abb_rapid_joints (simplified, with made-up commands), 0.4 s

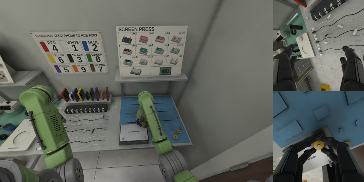R joints -22 -2 55 65 75 -165 -152, 485 -31 72, 0 0 -100, -35 -94 0, 12, tips 18 -14 146, 18 14 147, -18 15 147, -18 -14 147. L joints 33 -28 95 64 115 132 162, 417 505 223, 19 47 -86, -26 -82 -50, 126, tips 18 74 147, 18 -74 146, -18 -74 146, -18 74 147. Torso joints 665. Base. Camera 116 4 718, 74 3 -68, 4 -100 0
T_ROB_R: MoveAbsJ [-22.4,-2.1,55.4,65.0,74.9,-164.7,-152.0], v10, fine, tool0;
T_ROB_R: g_MoveTo 12.2;
T_ROB_R: Set_thumb [18.2,-14.1,146.4];
T_ROB_R: Set_index [18.4,14.1,146.8];
T_ROB_R: Set_middle [-18.4,14.6,146.5];
T_ROB_R: Set_ring [-18.4,-14.0,146.6];
T_ROB_L: MoveAbsJ [33.4,-28.2,94.7,64.5,115.0,131.5,162.4], v10, fine, tool0;
T_ROB_L: g_MoveTo 126.1;
T_ROB_L: Set_thumb [18.4,74.1,146.6];
T_ROB_L: Set_index [18.4,-73.9,146.4];
T_ROB_L: Set_middle [-18.4,-74.3,146.5];
T_ROB_L: Set_ring [-18.4,74.0,146.6];
Set_torso [664.8];
Set_base [0.0,0.0,0.0];

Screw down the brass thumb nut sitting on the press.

T_ROB_R: MoveAbsJ [-22.3,-5.5,62.5,58.4,66.3,-155.3,-131.3], v80, fine, tool0;
T_ROB_R: g_MoveTo 0.0;
T_ROB_R: Set_thumb [18.2,-6.6,143.5];
T_ROB_R: Set_index [18.4,2.5,142.8];
T_ROB_R: Set_middle [-18.4,3.8,142.6];
T_ROB_R: Set_ring [-18.4,-3.3,142.6];
T_ROB_L: MoveAbsJ [33.5,-27.7,92.7,66.1,114.8,131.8,162.1], v20, fine, tool0;
T_ROB_L: Set_thumb [18.4,74.0,146.6];
T_ROB_L: Set_index [18.4,-73.7,146.5];
T_ROB_L: Set_middle [-18.4,-74.1,146.5];
T_ROB_L: Set_ring [-18.4,74.1,146.5];
Set_torso [668.7];
Set_base [-0.1,0.0,0.0];
